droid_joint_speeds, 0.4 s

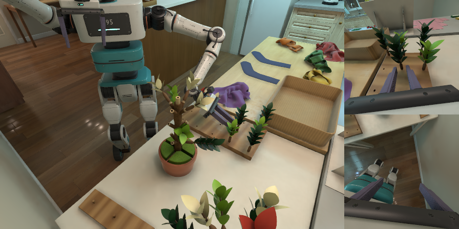R joints 129 20 -88 105 -45 104 -113, 285 -76 428, -9 -17 -98, 36 -92 12, 128. L joints 58 67 -100 101 9 -80 124, 477 549 67, 46 71 -53, 84 -54 0, 32. Torso joints 372. Base. Camera 1103 203 694, -76 7 -65, 11 99 -2

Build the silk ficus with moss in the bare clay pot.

[0.00, 0.00, 0.00, 0.00, 0.00, 0.00, 0.00, 0.00, -0.04, -0.05, 0.02, -0.27, 0.01, 0.22, -0.01, 0.75, 0.000, 0.000, 0.000, 0.000]
